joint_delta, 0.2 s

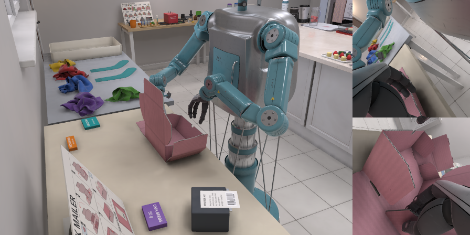R joints 23 36 -44 108 49 -51 -56, 434 -109 40, 46 0 -89, 2 100 1, 0, tips 12 40 123, 23 51 125, 5 52 124. L joints 33 33 -66 133 38 -71 -14, 273 14 99, 20 0 -98, 0 100 0, 48, tips 15 -16 124, 21 -78 125, 4 -81 125. Torso joints 356. Base. Camera 890 1107 718, -38 -81 -44, -90 44 -3

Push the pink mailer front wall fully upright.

R502495494482506502491500t506526488i496484492m500493496 L455510471478441549485503t500503500i500498500m500501500 B500500500
